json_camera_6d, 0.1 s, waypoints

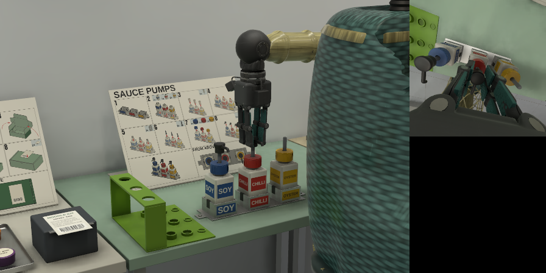R 122 2 1736, 1 96 27, 87 -14 48, 24. Camera 660, -1 -96 -27
{"arm": {"position": [0.122, 0.002, 1.736], "rotation": [-0.496, -0.228, 0.838, 0.868, -0.143, 0.475], "gripper": 0.024}}

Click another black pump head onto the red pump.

{"arm": {"position": [0.122, 0.003, 1.736], "rotation": [-0.485, -0.236, 0.842, 0.874, -0.141, 0.464], "gripper": 0.044}}
